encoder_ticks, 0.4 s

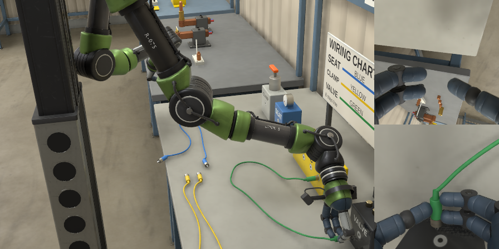R joints 13 18 57 -59 -71 -84, 546 -457 48, 0 -29 -96, 0 96 -29, 7, tips 0 -13 129, 12 12 130, -12 11 129. L joints 42 -26 119 -39 -91 -40, 236 483 134, 28 47 -83, -96 19 -22, 23, tips 0 21 129, 12 -19 130, -12 -19 130. Torso joints 827. Base. Camera 93 -1339 849, 10 89 -45, 99 -14 -5
2192,2257,2697,1374,1237,1089,7,0,-13,129,12,12,130,-12,11,129,2528,1754,3401,1609,1016,1593,23,0,21,129,12,-19,130,-12,-19,130,827,0,0,2048

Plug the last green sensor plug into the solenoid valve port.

2186,2288,2653,1373,1249,1065,0,0,-5,125,12,3,125,-12,4,126,2528,1754,3400,1609,1016,1594,24,0,21,130,12,-20,130,-12,-20,130,827,0,0,2048
